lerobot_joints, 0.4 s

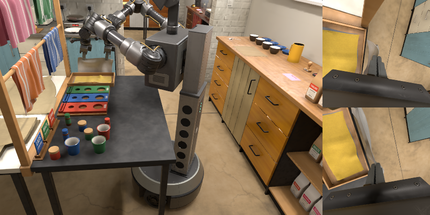R joints 121 4 -120 101 -67 9 -24, 560 -93 128, 30 -13 -95, 43 -87 25, 2. L joints 111 -9 -124 55 -55 24 10, 697 -17 129, 31 -13 -94, 43 -87 26, 2. Torso joints 625. Base. Camera -375 1255 722, 29 -80 -52, -93 -37 5
{"right_j1.pos": 121.1, "right_j2.pos": 4.1, "right_j3.pos": -119.7, "right_j4.pos": 101.0, "right_j5.pos": -67.0, "right_j6.pos": 8.9, "right_j7.pos": -24.5, "right_grip.pos": 2, "left_j1.pos": 110.8, "left_j2.pos": -9.0, "left_j3.pos": -123.7, "left_j4.pos": 54.7, "left_j5.pos": -54.9, "left_j6.pos": 23.9, "left_j7.pos": 10.1, "left_grip.pos": 2, "t1.pos": 625.1, "forward.pos": 0.0, "left.pos": 0.0, "turn_left.pos": 0.0}

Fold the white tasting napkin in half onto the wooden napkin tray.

{"right_j1.pos": 120.1, "right_j2.pos": 0.0, "right_j3.pos": -118.4, "right_j4.pos": 100.3, "right_j5.pos": -67.4, "right_j6.pos": 8.8, "right_j7.pos": -20.7, "right_grip.pos": 2, "left_j1.pos": 111.3, "left_j2.pos": -2.5, "left_j3.pos": -121.5, "left_j4.pos": 65.0, "left_j5.pos": -54.6, "left_j6.pos": 18.2, "left_j7.pos": 11.7, "left_grip.pos": 2, "t1.pos": 625.0, "forward.pos": 0.0, "left.pos": 0.0, "turn_left.pos": 0.0}
